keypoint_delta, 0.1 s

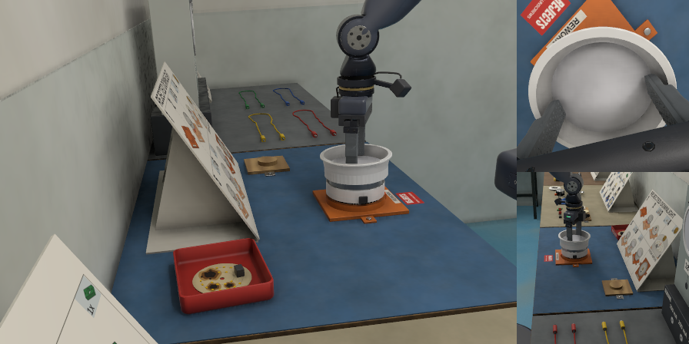R 169 306 914, 0 100 0, -32 0 -95, 88. Base. Camera 1225, -2 34 94, 100 5 0

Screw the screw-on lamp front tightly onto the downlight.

R500498500501499505498499496 B500500500
